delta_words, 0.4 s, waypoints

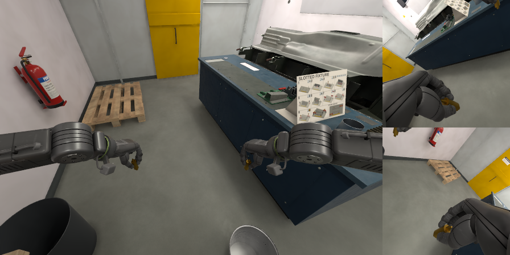R 186 394 284, 0 100 0, -50 0 87, 7, tips 12 29 104, 21 47 105, 4 50 105, -8 36 47, -19 35 43. L -186 395 287, 0 100 0, -51 0 -86, 8, tips 12 -28 105, 19 -48 105, 5 -49 106, -8 -36 47, -18 -35 43. Base. Head 0 40. Camera 1331, 0 65 76, 100 0 0

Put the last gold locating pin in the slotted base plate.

R right 0 tipaway 0 close 7t501516495i497492497m500490495r500499501l500500500 L right 0 tipaway 0 close 8t501481493i498508497m499511494r500501500l500500500 B389444557 E501500
